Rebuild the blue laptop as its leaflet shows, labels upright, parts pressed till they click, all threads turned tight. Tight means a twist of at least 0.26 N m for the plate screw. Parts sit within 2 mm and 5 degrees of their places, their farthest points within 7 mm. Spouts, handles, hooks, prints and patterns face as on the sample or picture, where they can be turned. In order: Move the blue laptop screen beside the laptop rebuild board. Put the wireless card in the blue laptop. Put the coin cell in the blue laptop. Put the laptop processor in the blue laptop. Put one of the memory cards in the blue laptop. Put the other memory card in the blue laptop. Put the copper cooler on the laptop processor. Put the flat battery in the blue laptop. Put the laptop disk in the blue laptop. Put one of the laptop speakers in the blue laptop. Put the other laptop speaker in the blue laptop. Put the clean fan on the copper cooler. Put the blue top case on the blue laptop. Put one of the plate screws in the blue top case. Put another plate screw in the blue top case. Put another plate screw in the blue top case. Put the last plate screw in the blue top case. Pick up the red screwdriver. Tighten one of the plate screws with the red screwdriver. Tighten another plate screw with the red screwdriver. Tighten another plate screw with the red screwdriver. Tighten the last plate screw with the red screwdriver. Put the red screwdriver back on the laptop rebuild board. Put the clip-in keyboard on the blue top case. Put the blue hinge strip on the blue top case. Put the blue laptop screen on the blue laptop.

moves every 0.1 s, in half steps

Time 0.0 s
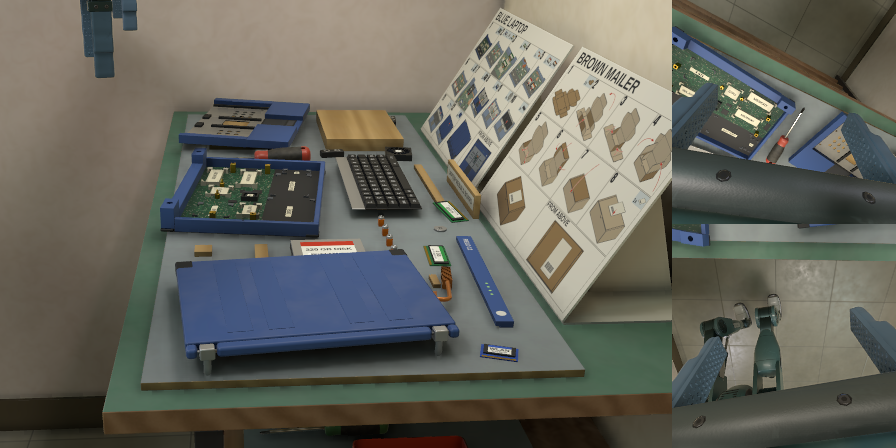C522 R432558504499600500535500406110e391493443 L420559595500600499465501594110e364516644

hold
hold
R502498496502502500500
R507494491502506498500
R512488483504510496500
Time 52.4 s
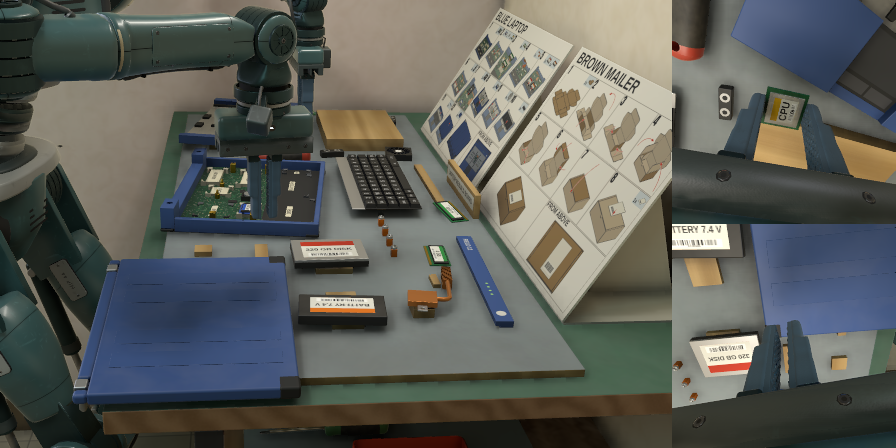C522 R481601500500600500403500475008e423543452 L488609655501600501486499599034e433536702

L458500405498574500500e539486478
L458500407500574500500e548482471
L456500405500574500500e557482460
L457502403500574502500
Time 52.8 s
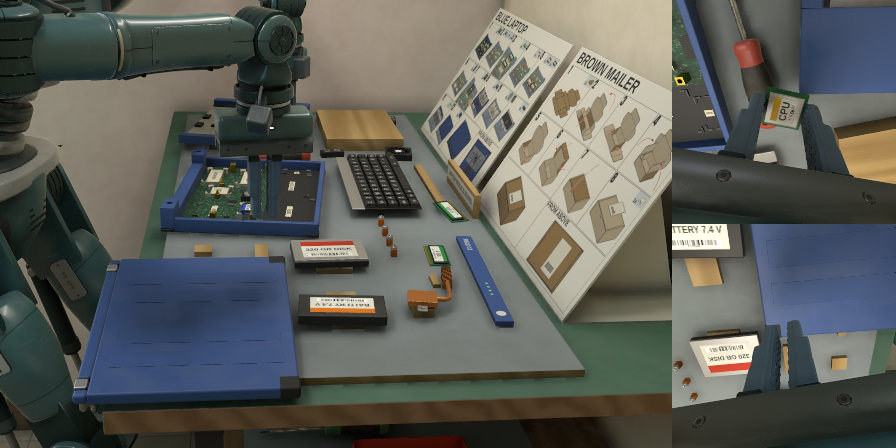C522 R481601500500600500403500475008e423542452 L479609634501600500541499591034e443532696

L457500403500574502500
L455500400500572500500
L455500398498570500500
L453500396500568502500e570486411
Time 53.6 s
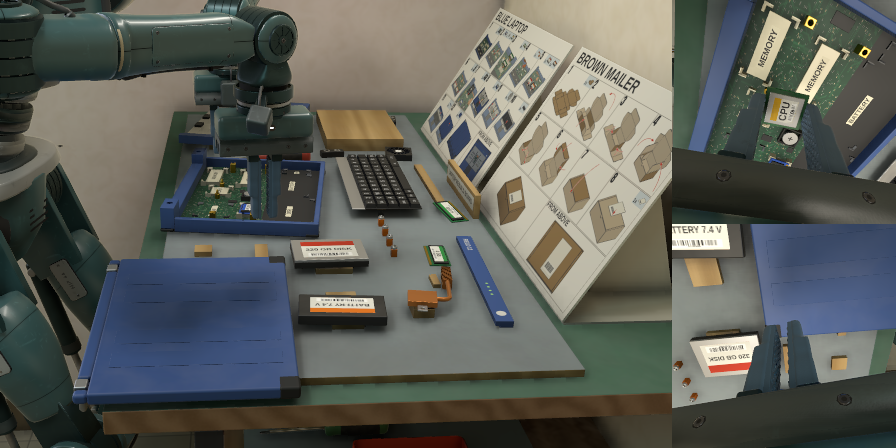C522 R481601500500600500403500475008e423542452 L460610590501600500599499515034e472529659

L479544451498532500500
L492546483500516500500
L500532500500506500500
hold
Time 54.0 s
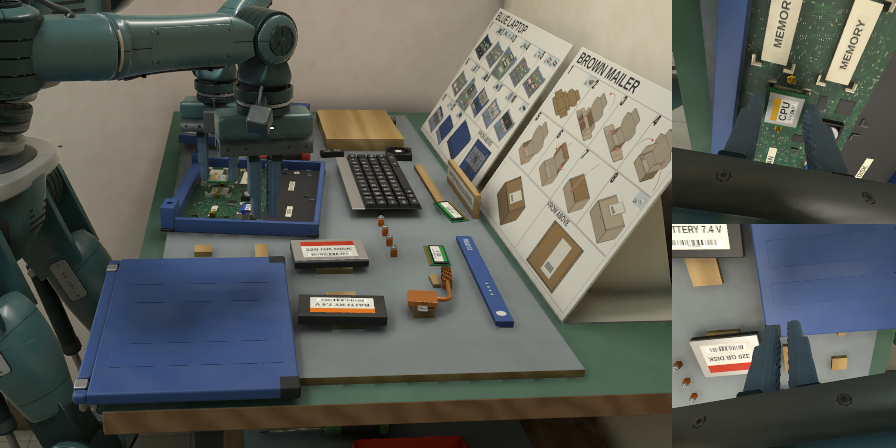C522 R481601500500600500403500475008e423543452 L457619584501600500600499499034e475534650

hold
hold
L500504496
L501510494
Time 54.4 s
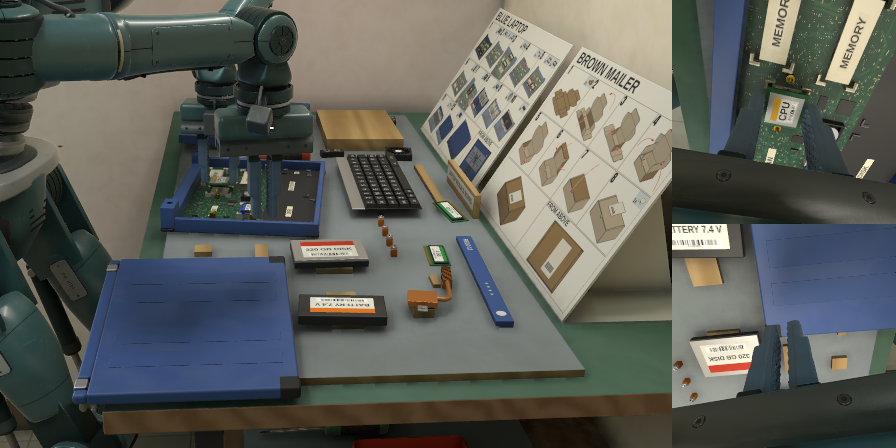C522 R481601500500600500403500475008e423543452 L457620583501600499600499499034e475534650

L501514494
L500512498
L500506500
hold
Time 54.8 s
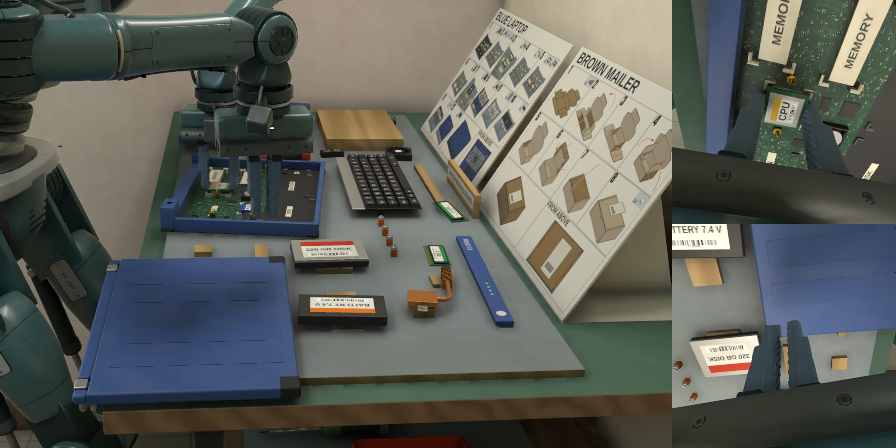C522 R481601500500600500403500475008e423543452 L457622583501600499600499499034e475536649

hold
L500504500
L500506500
L500506500
L500504500
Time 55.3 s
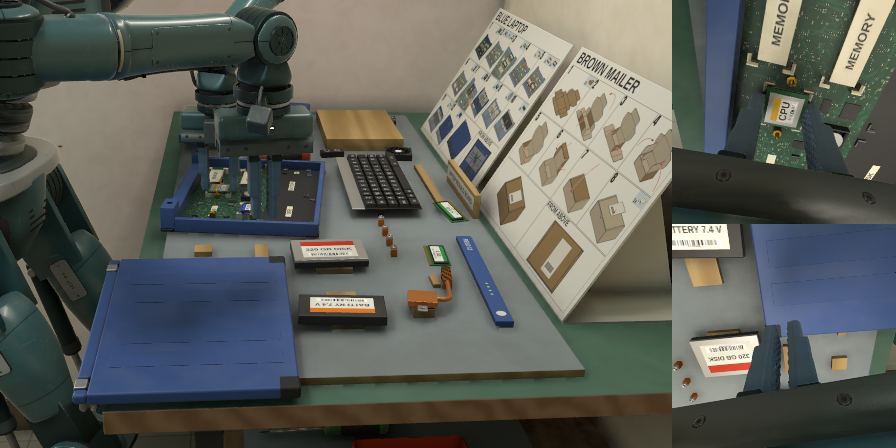C522 R481601500500600500403500475008e423543452 L457623583501600499600499499034e475537649

L500508500
L500512500
L500516500
L500522500
L500528500
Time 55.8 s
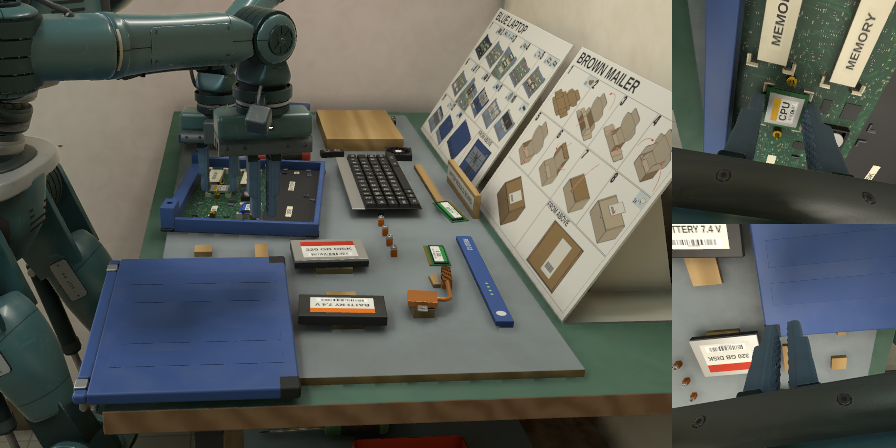C522 R481601500500600500403500475008e423543452 L457623583501600499600499499034e476537649

L500530500
L500530500
hold
hold
L500518500
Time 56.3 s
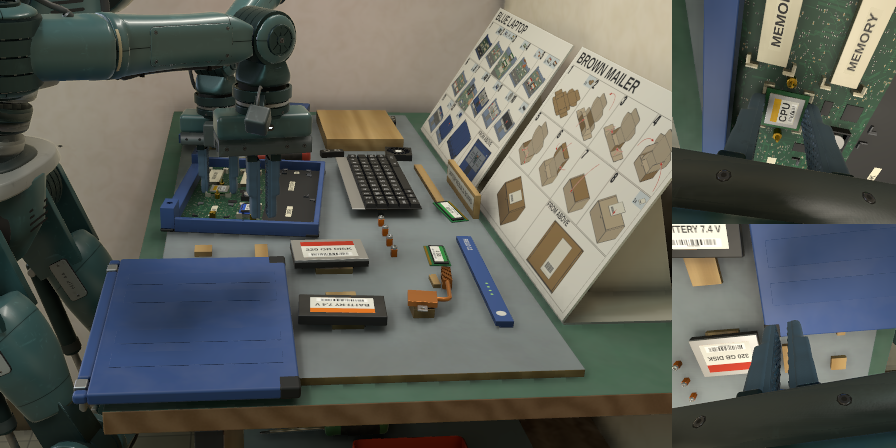C522 R481601500500600500403500475008e423543452 L457624583501600499600499499034e476537648

L500508500
L500502500
L500498500
hold
hold
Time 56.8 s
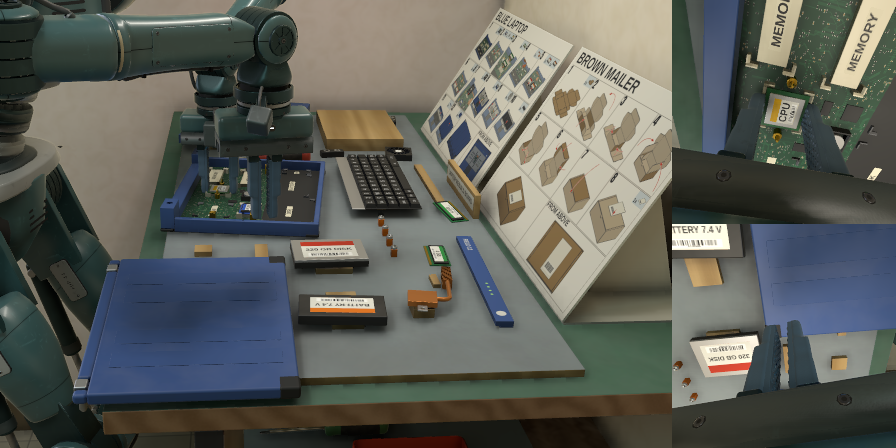C522 R481601500500600500403500475008e423543452 L457624583501600499600499499034e476537649

R518504498500504500534 L500498500500500502510
R541508495500508498500 L500500500
R563512493498512498500
R580514491496516498500 L500498500
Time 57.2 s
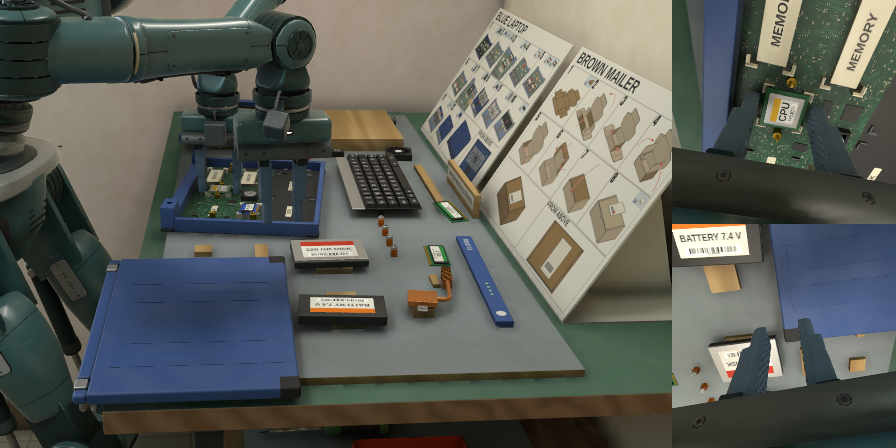C522 R489603499501600500402501480031e427543455 L457624583500600499600499499044e475537649

R589514492496520496500 L500478500
R594514490497524494500 L502454500500498500500
R596514489497526494500 L510428501500486500500
R594516488496524496500 L524416503500472500500
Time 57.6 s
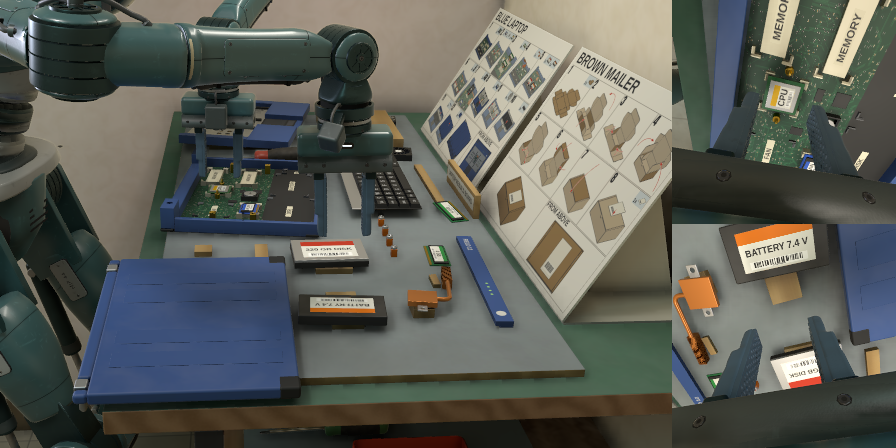C522 R509606497503600497400503497042e439545465 L458614583500600499600500503044e475532651

R588518490496522496500 L554432506500458500500
R580522491496518496500 L583458511500448500500e487474527
R553528494496514496500 L601478513500440500500
R527530497498508496500 L607488512500438500500
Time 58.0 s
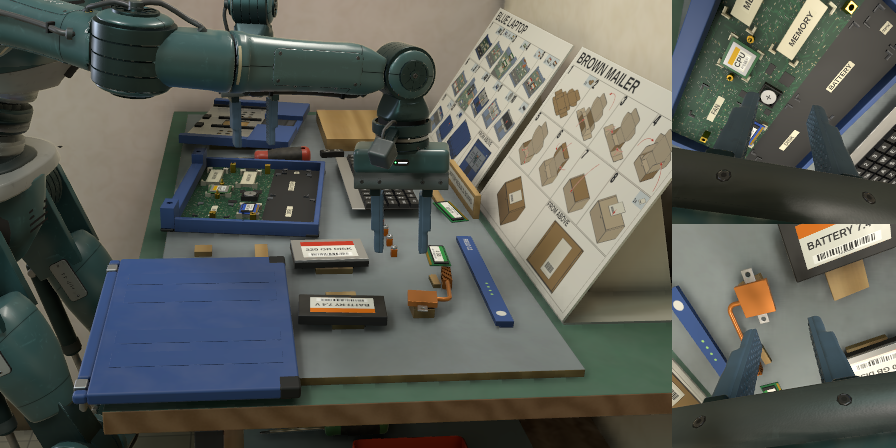C522 R524611496505600494401505510042e449548479 L474603585501600499592500539044e472526657

R510518497 L605492512500438500500
L605492512500438500500
R500500502500500500500 L603494512500444500500
L595494511498452500500
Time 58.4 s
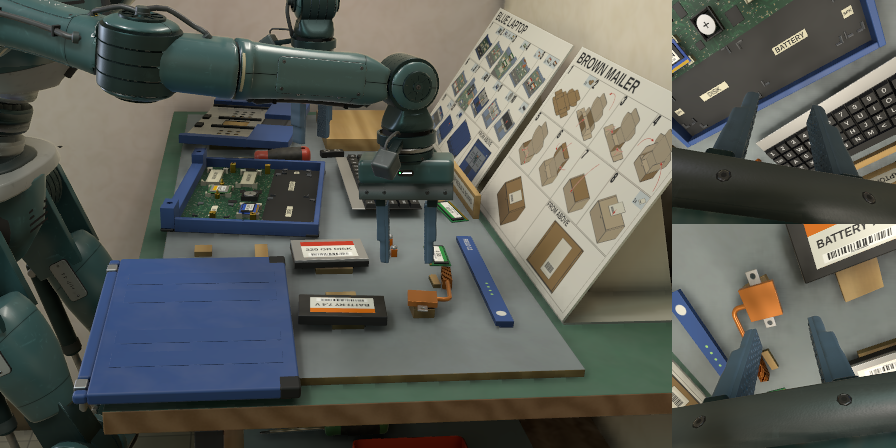C522 R526613495506600494401506512042e450549480 L497602588500600499566501575044e472528656

R500500500 L576496508498464498500
L553496508500478498500e504496486
L528498503
L510498501500498498500
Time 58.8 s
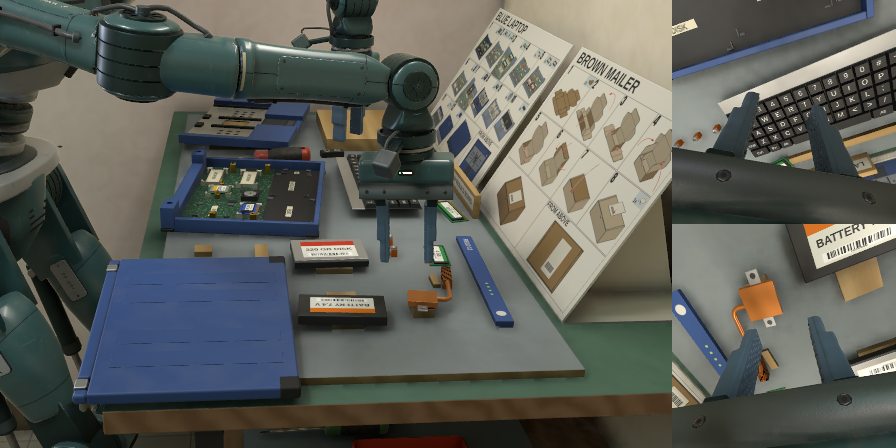C522 R526613495506600494401506512042e450549480 L509601590500600499551501586044e473528654

hold
L500500500500500500500
hold
hold
B500500501
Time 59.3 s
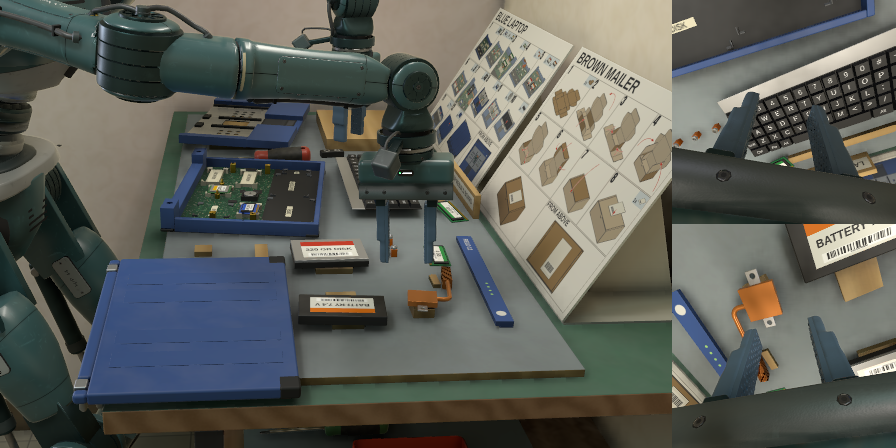C522 R526613495506600494401506512042e450549480 L509601590500600499551501586044e473528654

B500500508
B500500521
B500500536
B500500550
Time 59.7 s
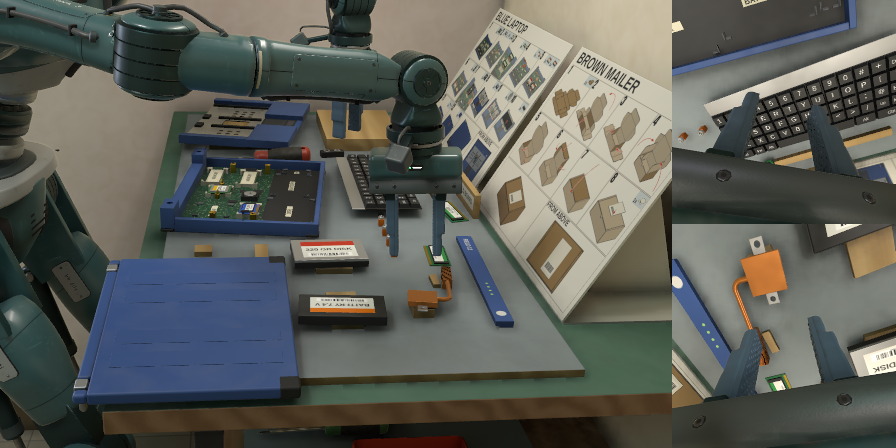C522 R530613504506600495400506506042e455549484 L508601597500600499546501589044e469528659

B500500560
B500500568
B499500572
B499500573
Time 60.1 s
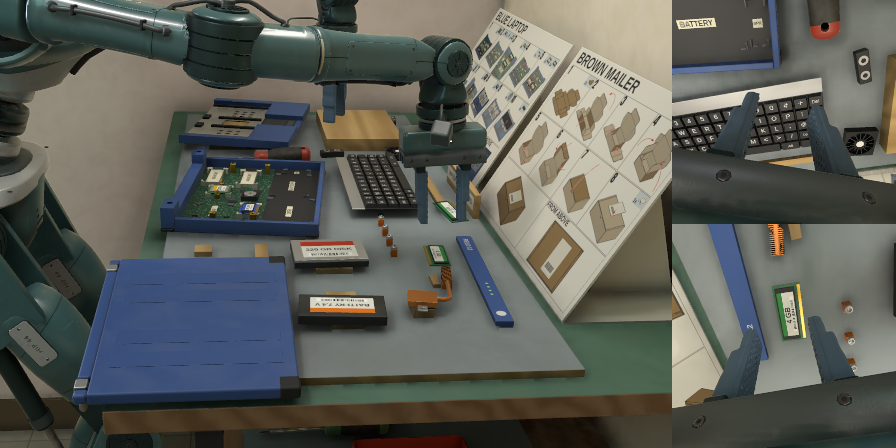C522 R541613534507600496401506486042e472549501 L502601622500600499528501596044e451528675

B500500570
B500500563
B500500554
B500500543
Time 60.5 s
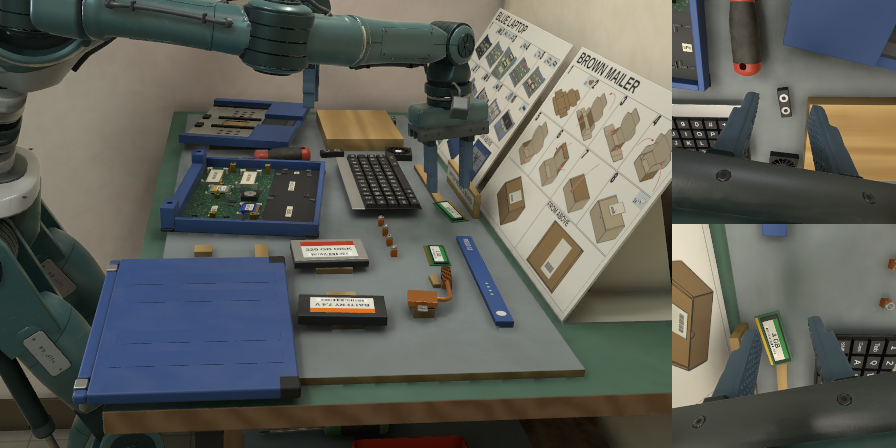C522 R546613566507600497406506468042e485549520 L491601645501600499509501600044e431528687

B500500529
B500500513
hold
hold
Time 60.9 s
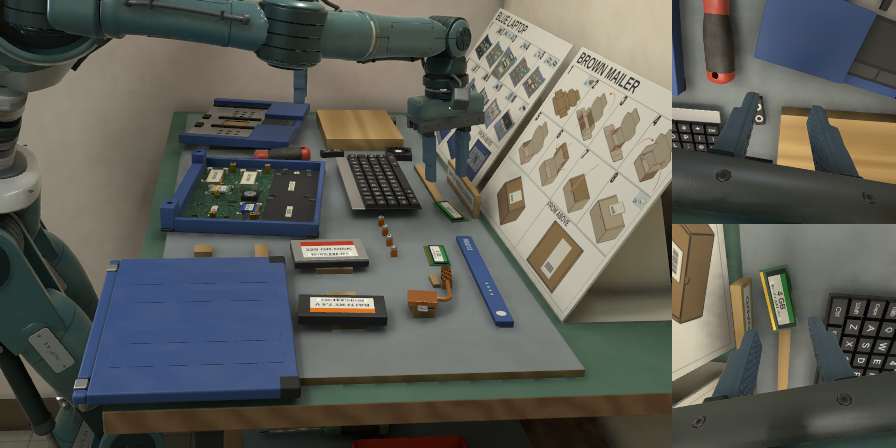C522 R547613575508600498407506463042e488549526 L487601650501600499504501600044e425528690

hold
hold
R500512502506500501500
R502526502512500501500
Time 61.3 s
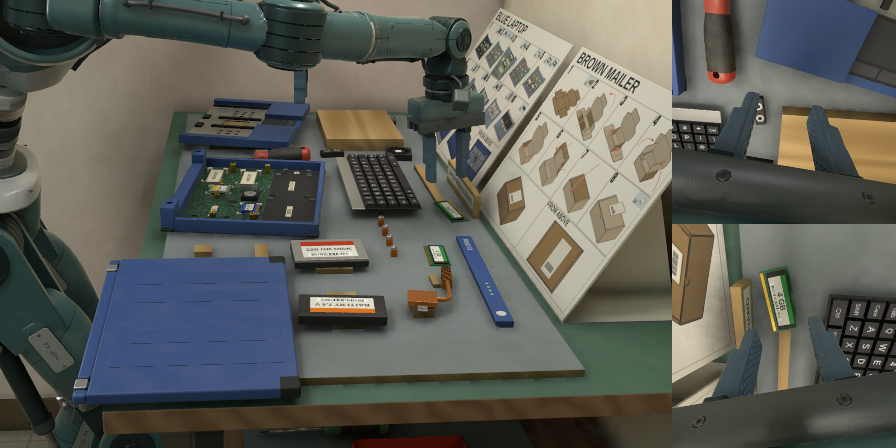C522 R547614575508600499407507463042e488549525 L487601650501600499504501600044e425528689

R502536502516502504500
R502538502518502504500
R500536502
R500530500504500500500
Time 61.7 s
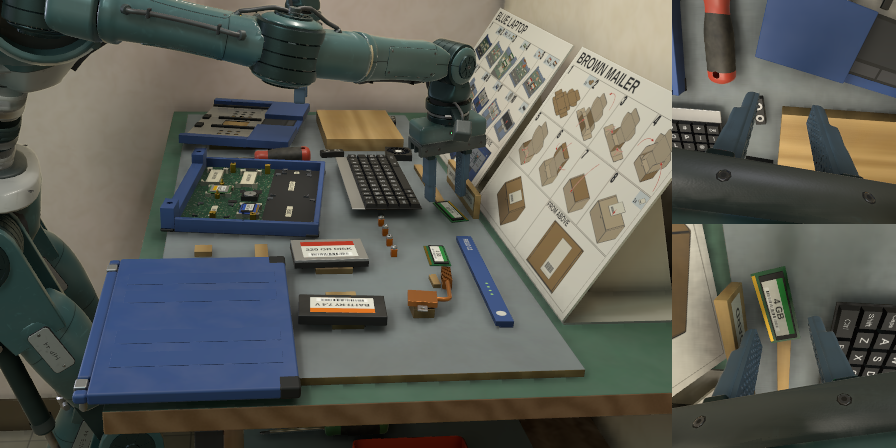C522 R547622576505599510407508465042e487554523 L487601650501600499504501600044e425528689

R500524502
R500518500
hold
R500502500
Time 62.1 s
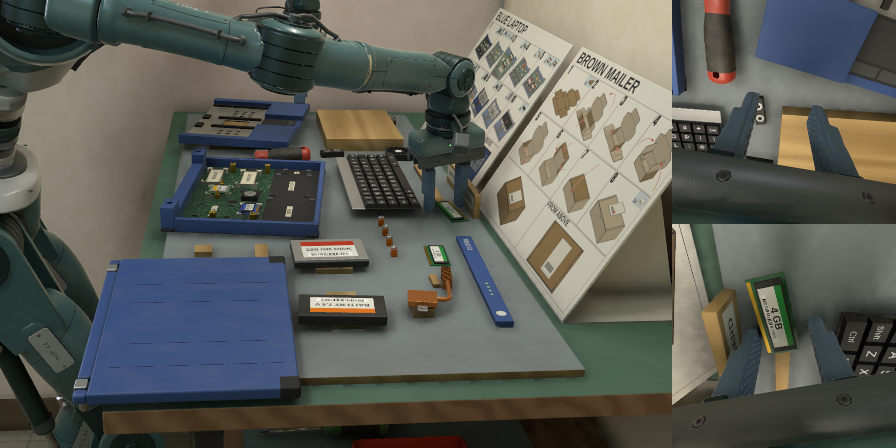C522 R547626576505599510407508465042e486556524 L487601650501600499504501600044e425528689

R500500500500500500475
hold
hold
hold
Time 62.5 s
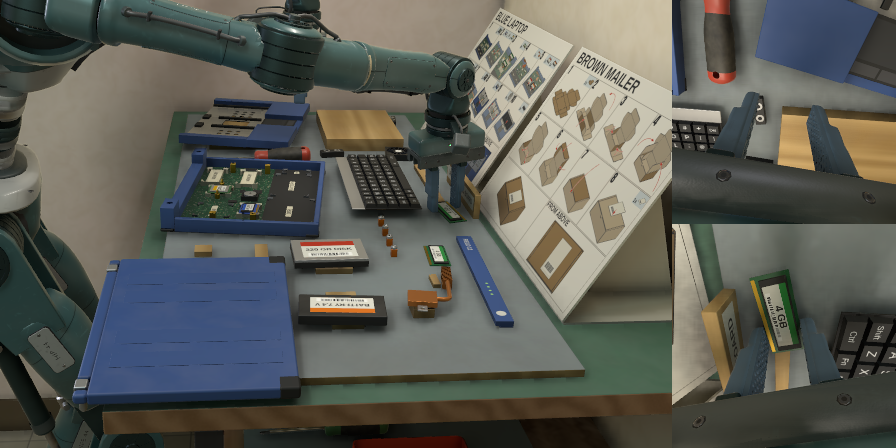C522 R547626576505599510407508465029e486556524 L487601650501600499504501600044e425528689

hold
hold
R500476500
R498448502
R483428508498504500500
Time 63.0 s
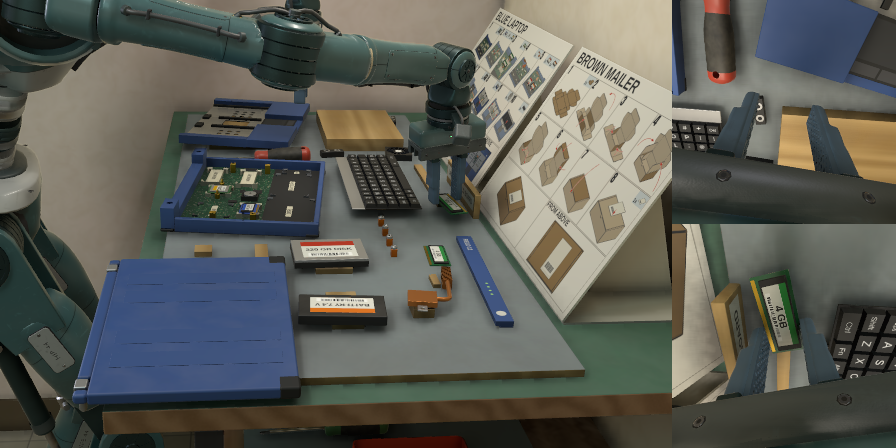C522 R547620576505599510407508465029e487554523 L487601650501600499504501600044e425528689

R460426514498506500500
R431450522496508500500
R408478532496512500500
R397496537496514500500
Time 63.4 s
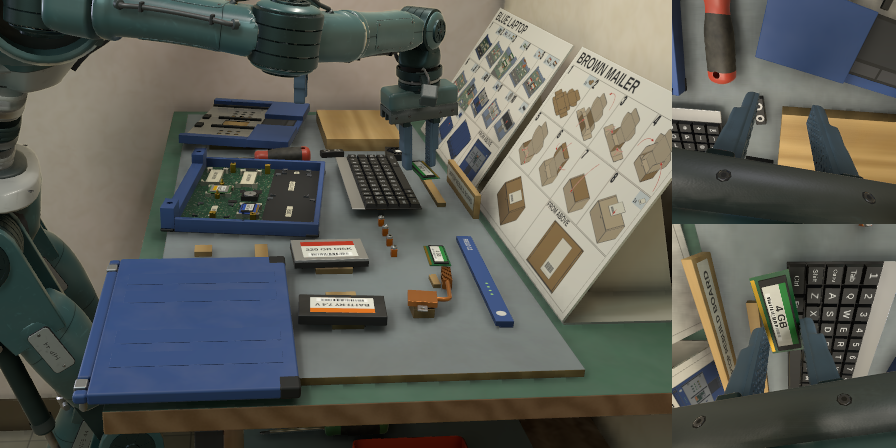C522 R533610580507600507405509471029e487548515 L487601650501600499504501600044e425528689

R395500537496514502500
R395504537496514502500
R395504539496516502500
R397502539496516502500
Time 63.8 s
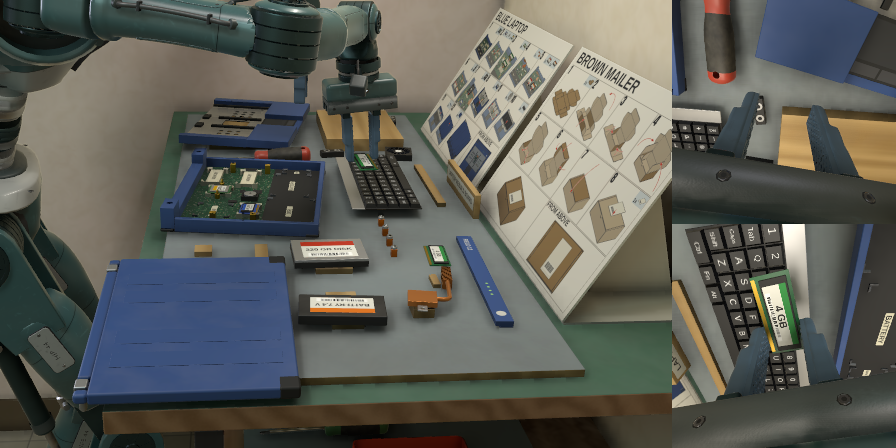C522 R511610588508600503402508481029e486549514 L487601650501600499504501600044e425528689

R397500539496516500500
R395500537494516499500
R395502537494514501500
R397502537496514502500
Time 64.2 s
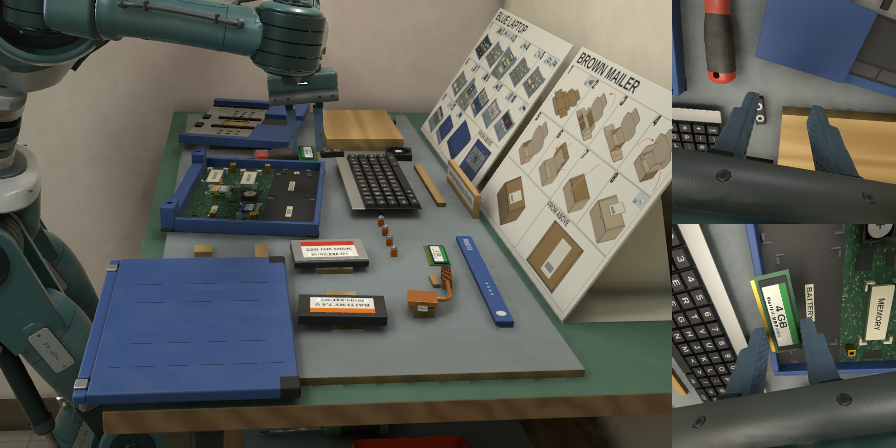C522 R488610596508600499401508491029e487550521 L487601650501600499504501600044e425528689

R399504537496514502500
R406518534496512502500
R420534527498510502500
R454546515498506500500
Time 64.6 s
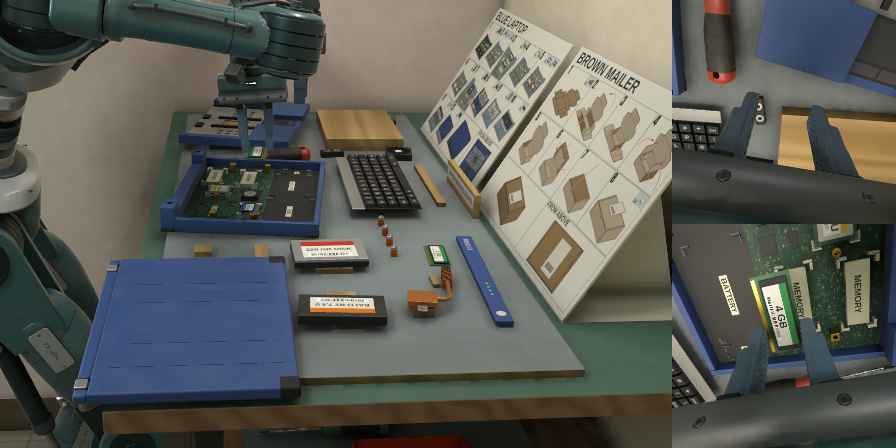C522 R468613602507600495400507500029e487554533 L487601650501600499504501600044e425528689

R483546506500504500500
R500530502
hold
hold
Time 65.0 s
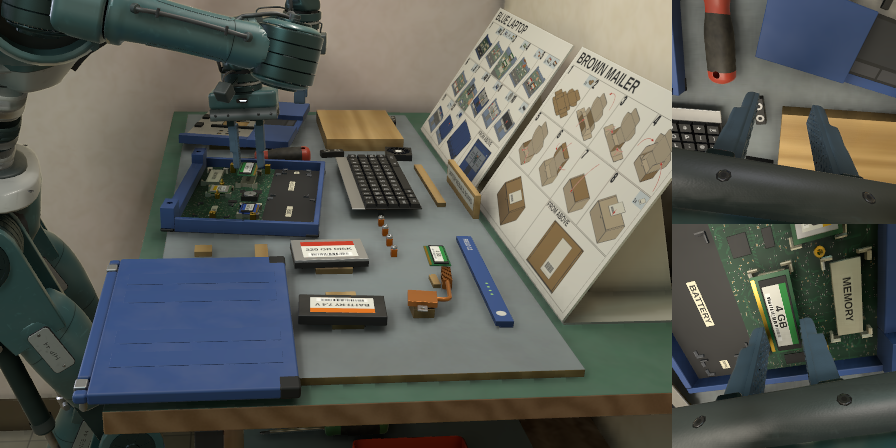C522 R466620603507600495400507502029e486558535 L487601650501600499504501600044e425528689

hold
hold
R502504498
R502508498
R502512498
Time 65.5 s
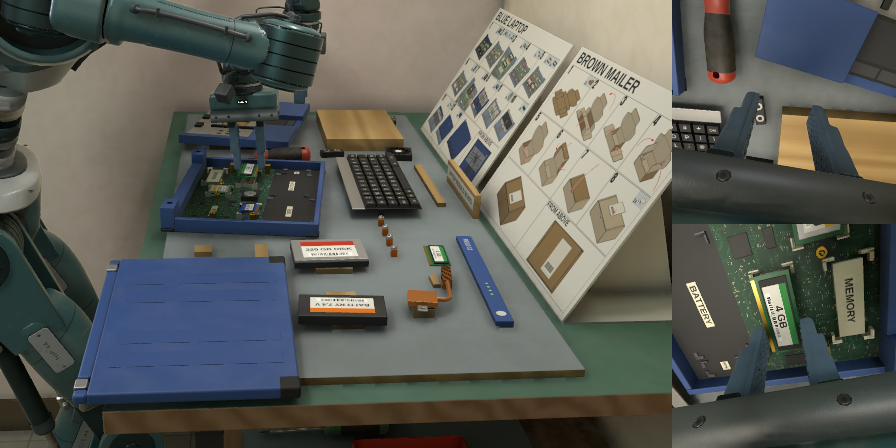C522 R467620603507600495400507502029e486558534 L487601650501600499504501600044e425528689

R500510500
R500506500
hold
hold
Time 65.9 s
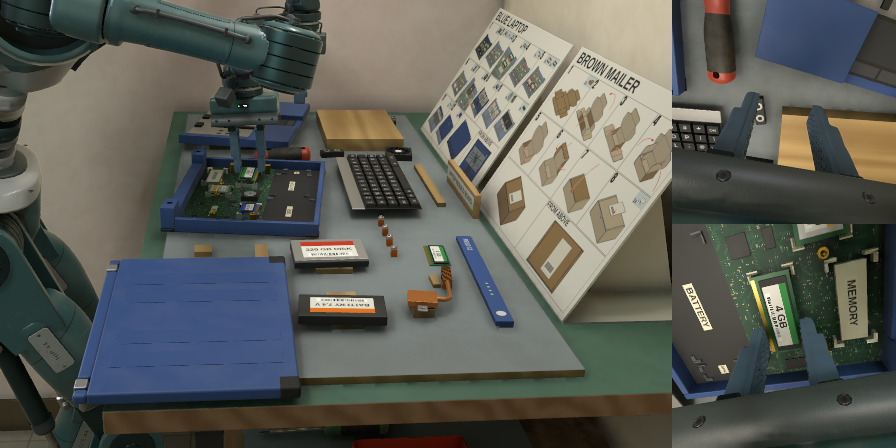C522 R467622603507600495400507502029e486558534 L487601650501600499504501600044e425528689

R500504500
R498506500
R498506500
R498506500
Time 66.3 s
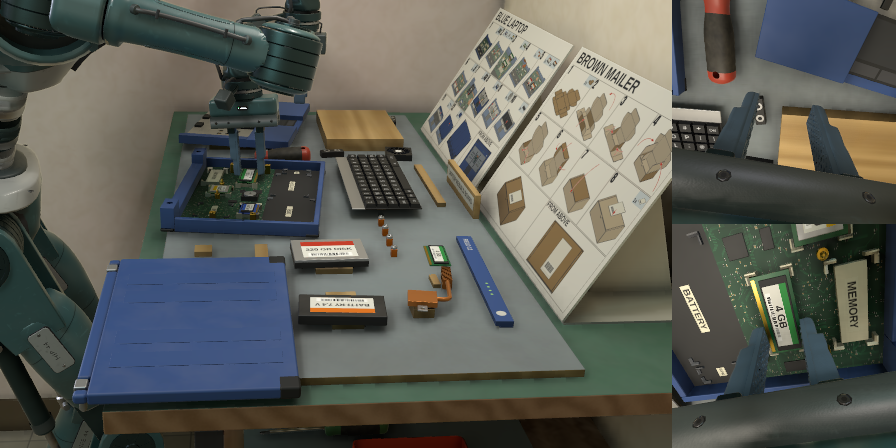C522 R466623603507600495400507502029e485559534 L487601650501600499504501600044e425528689

R500508500
R500512500
R500516500
R500520500
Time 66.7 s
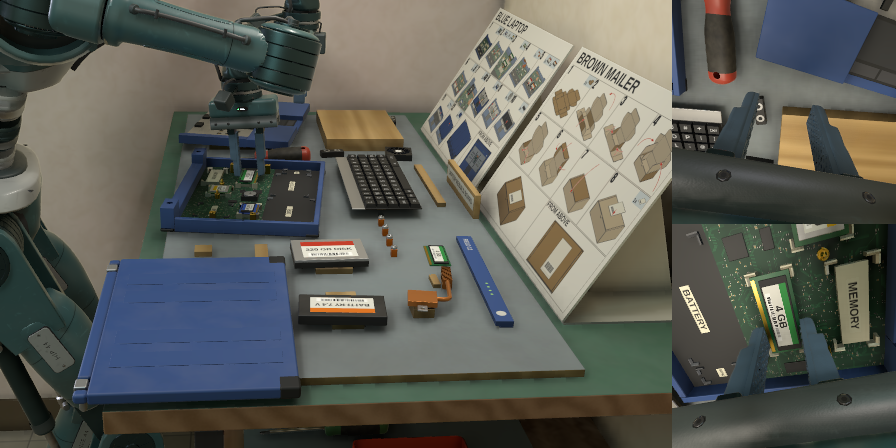C522 R466623603508600495400508502029e485559535 L487601650501600499504501600044e425528689

R500526500
R500530500
R500532500
R500532500500500502500
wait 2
R500520500
R500508500
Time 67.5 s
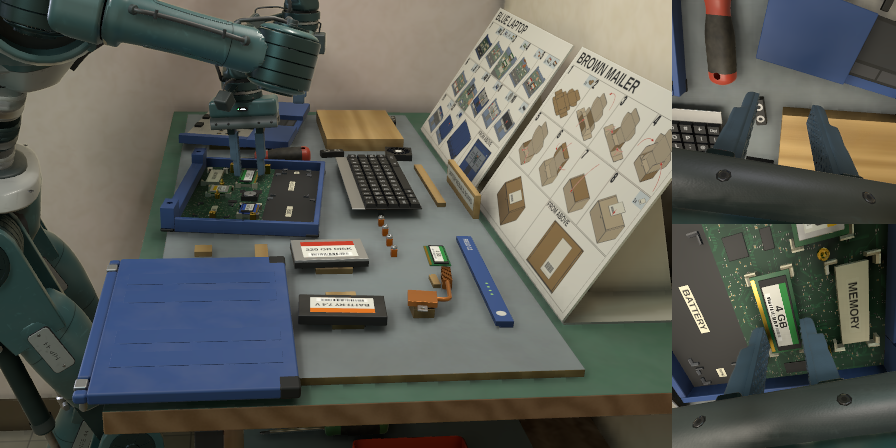C522 R466623603508600495400508502029e485559535 L487601650501600499504501600044e425528689

R500502500e502492500
R500498500
hold
hold
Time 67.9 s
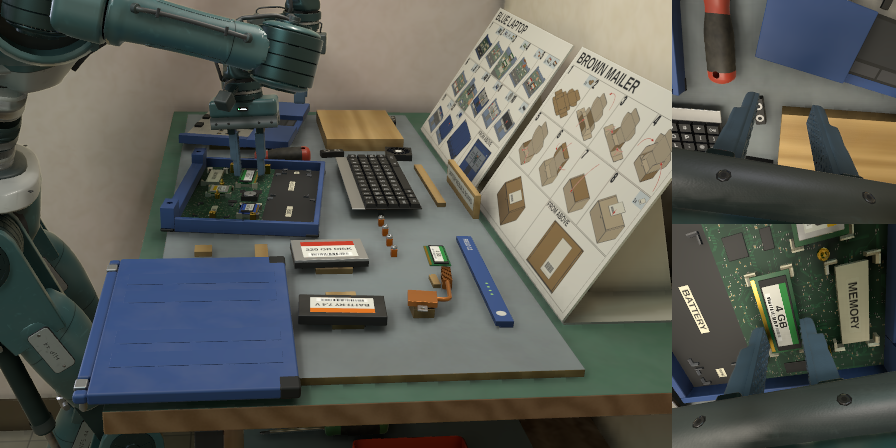C522 R466623603507600495400507502029e486558535 L487601650501600499504501600044e425528689

R500500500500500500510
R500500500500500500507
hold
R500496500
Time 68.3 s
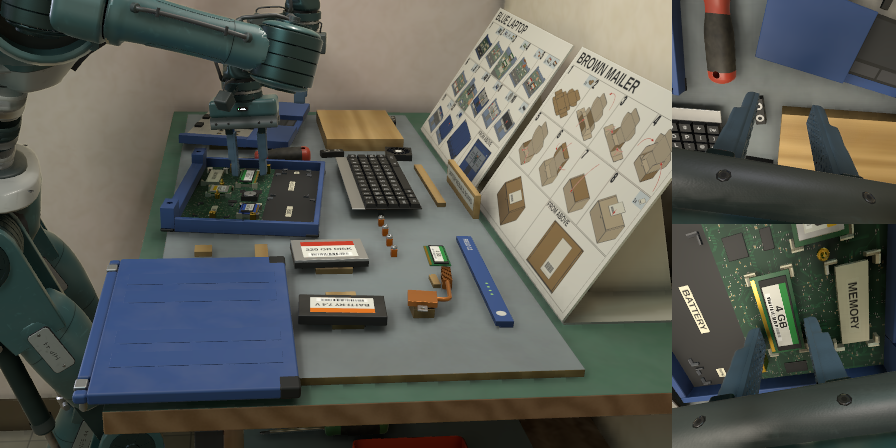C522 R466623603507600495400508502036e486558535 L487601650501600499504501600044e425528689

R500476500
R502452496
R518436482
R538434462500498502506
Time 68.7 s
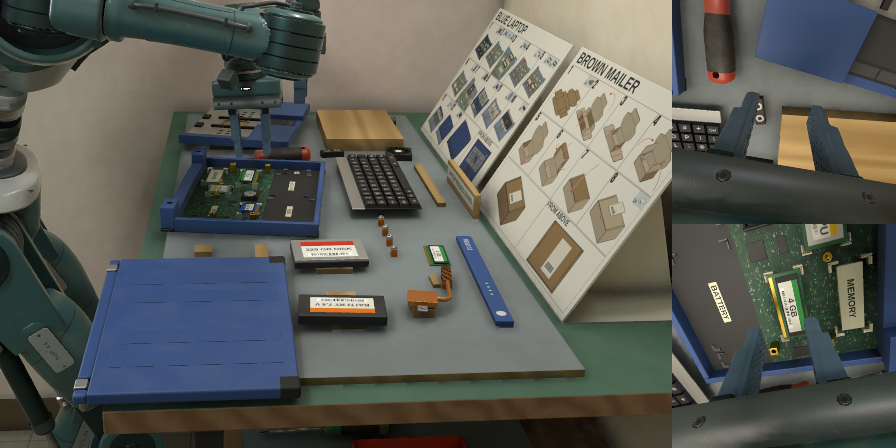C522 R469612600508600495400508502036e487554532 L487601650501600499504501600044e425528689

R557456442
R573482428502498502500
R577498422502498502500
R579500420502498502500
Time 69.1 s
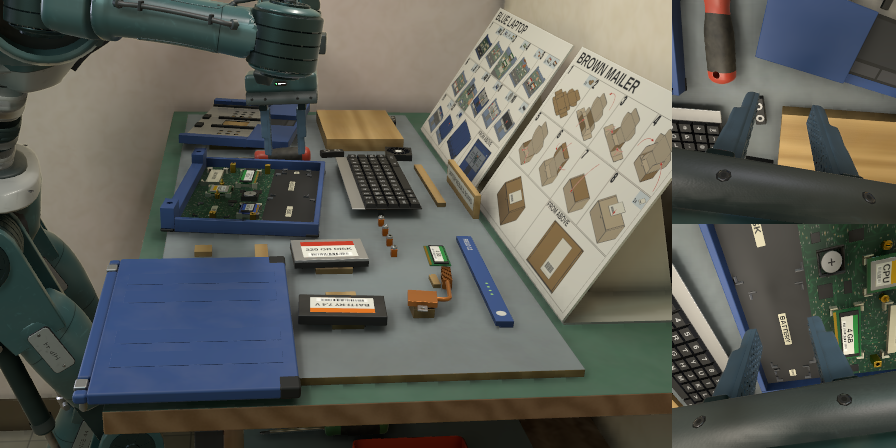C522 R485608585506600497400506500042e486549514 L487601650501600499504501600044e425528689

R577502422500498502500
R577502420500498502500
R579500422502498502500
R579500420502498502500
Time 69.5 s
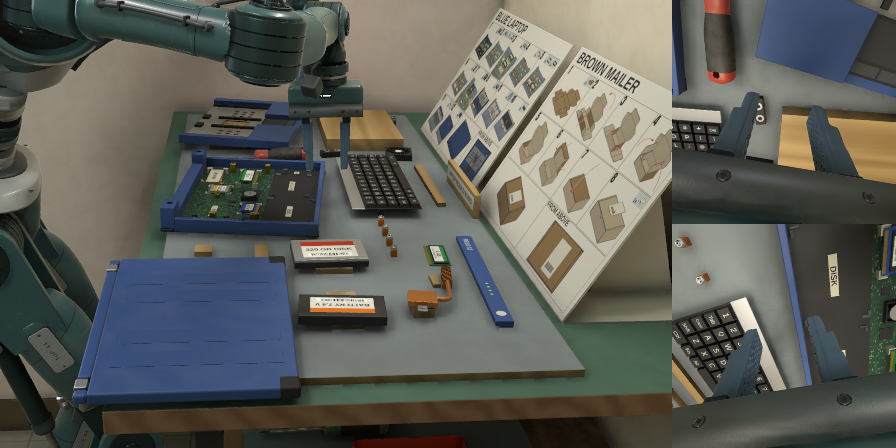C522 R502609569504600498400504499042e482548499 L487601650501600499504501600044e425528689

R577500422502498502500
R577500422502498502500
R577500422500498502500
R579502420500498502500
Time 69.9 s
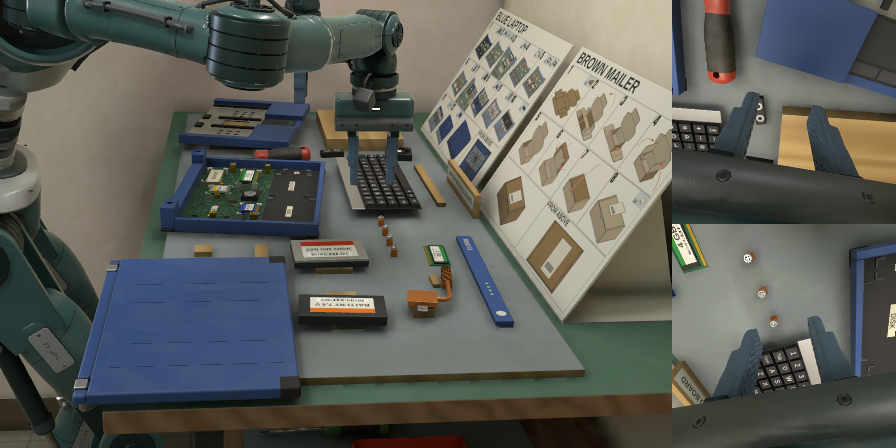C522 R516609554502600499400502497042e478547490 L487601650501600499504501600044e425528689

R579500420502498502500
R577502422502498502500e495492491
R575506424
R570512431500498500500
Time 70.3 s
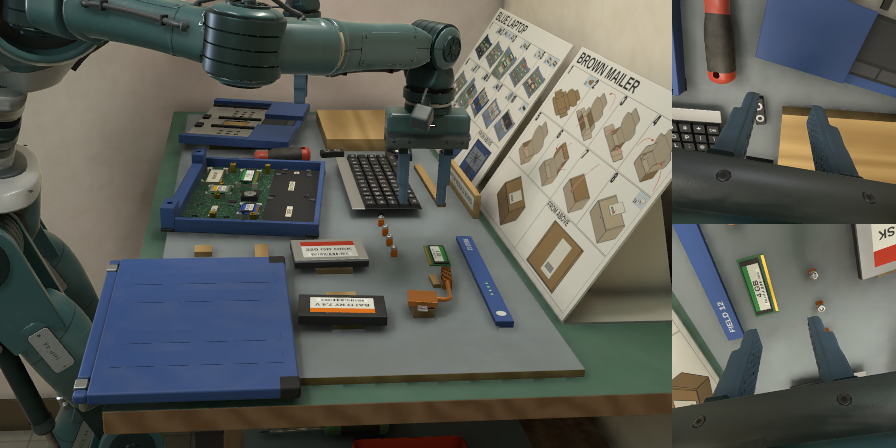C522 R535610535500600500400500496042e477546488 L487601650501600499504501600044e425528689

R545528457
R520540482500498500500
R505530494
hold
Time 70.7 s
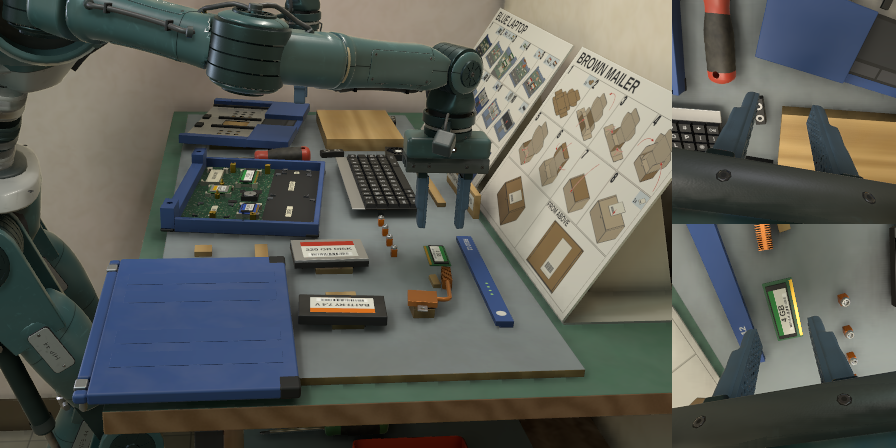C522 R540616531499600500400499495042e478549490 L487601650501600499504501600044e425528689

hold
hold
R500512502
R500524502
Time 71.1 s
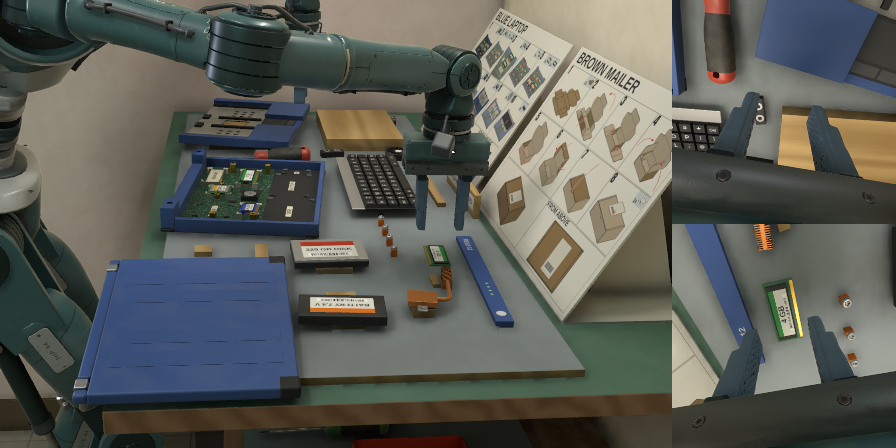C522 R540617531500600500400500495042e478549490 L487601650501600499504501600044e425528689

R500532500
R500534500
R500534502
R500530500
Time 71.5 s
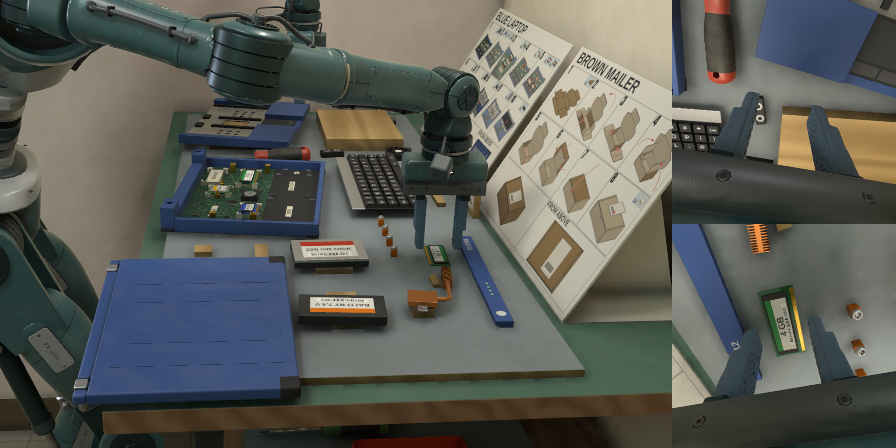C522 R539624531500600500400500495042e478552492 L487601650501600499504501600044e425528689

R500522500
R500514500
R500508500
hold
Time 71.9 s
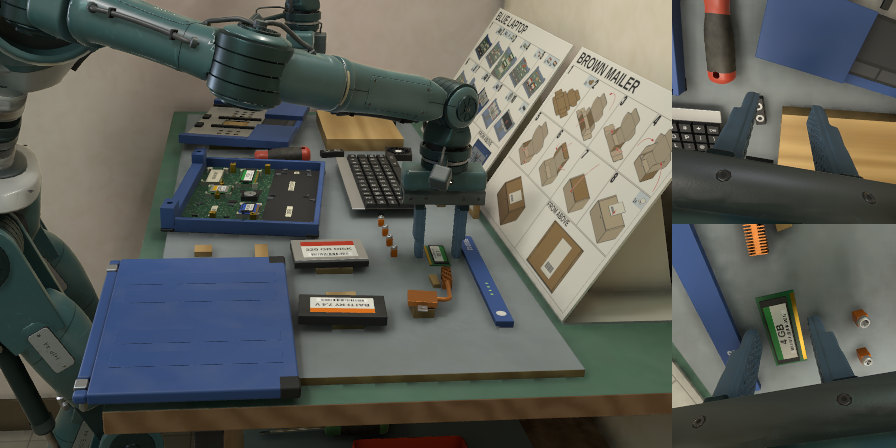C522 R540627531500600500400500495042e478553492 L487601650501600499504501600044e425528689

hold
R500500500500500500475
hold
hold
hold
